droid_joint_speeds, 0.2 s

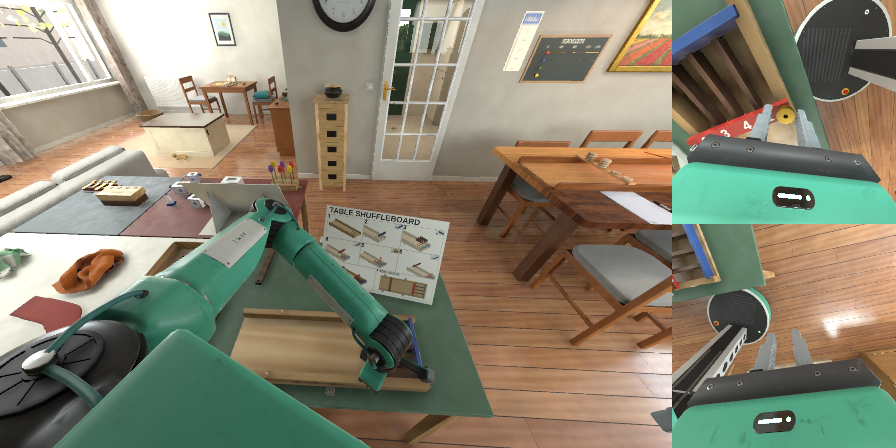R joints 62 79 -50 135 96 -102 31, 384 -358 340, 0 1 -100, 40 -92 -1, 24. L joints 74 20 -112 122 -117 76 7, 341 27 75, -1 1 -100, -98 19 2, 35. Torso joints 739. Base. Head 26 40. Camera 131 34 739, 69 33 -65, 43 -90 0

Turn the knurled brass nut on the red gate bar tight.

[-0.01, 0.01, 0.00, 0.00, -0.01, 0.01, -0.01, 0.78, -0.32, 0.10, 0.30, 0.00, -0.15, 0.28, 1.82, 0.68, 0.003, 0.000, 0.000, 0.00, 0.00, 0.00]
